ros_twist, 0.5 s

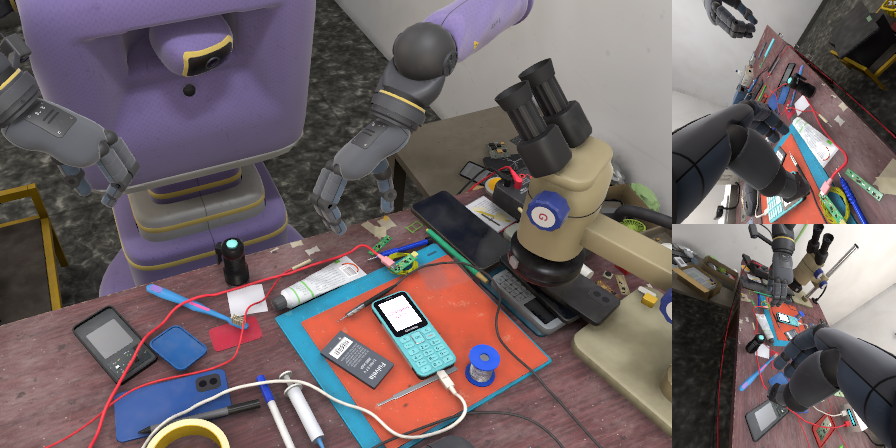R 502 -159 934, -1 1 -100, 57 82 0, 20, tips 17 23 106, 26 58 107, 7 58 107. L 573 130 857, 32 0 -95, -14 99 -4, 60, tips 17 -2 106, 26 -78 107, 7 -78 107. Camera 1108 -126 1413, -66 27 -70, 38 92 0

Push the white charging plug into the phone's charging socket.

right_twist: {linear: {x: 0.000, y: 0.000, z: 0.000}, angular: {x: 0.00, y: 0.00, z: 0.00}}
right_gripper: {position: 0.020}
right_thumb: {thumb_x: 0.000, thumb_y: 0.000, thumb_z: 0.000}
right_index: {index_x: 0.000, index_y: 0.000, index_z: 0.000}
right_middle: {middle_x: 0.000, middle_y: 0.000, middle_z: 0.000}
left_twist: {linear: {x: -0.050, y: 0.001, z: 0.032}, angular: {x: 0.00, y: 0.00, z: 0.00}}
left_gripper: {position: 0.059}
left_thumb: {thumb_x: 0.000, thumb_y: 0.000, thumb_z: 0.000}
left_index: {index_x: 0.000, index_y: 0.000, index_z: 0.000}
left_middle: {middle_x: 0.000, middle_y: 0.000, middle_z: 0.000}
